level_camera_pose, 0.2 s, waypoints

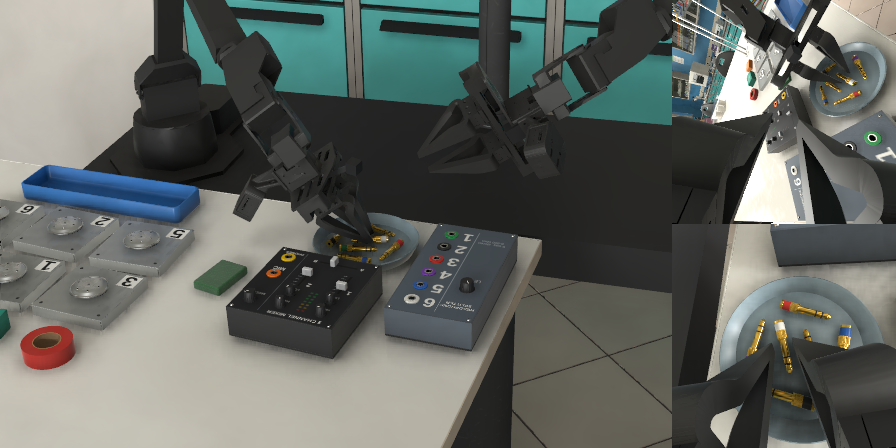R -2 705 1241, 56 83 -7, -10 -1 -99, 18. L 83 570 1168, -87 50 -2, 49 85 19, 24. Camera 1623, -2 49 87, 100 5 0
R500676560556583493490499401018 L521643542413550498549585519024

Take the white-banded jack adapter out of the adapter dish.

R500677560
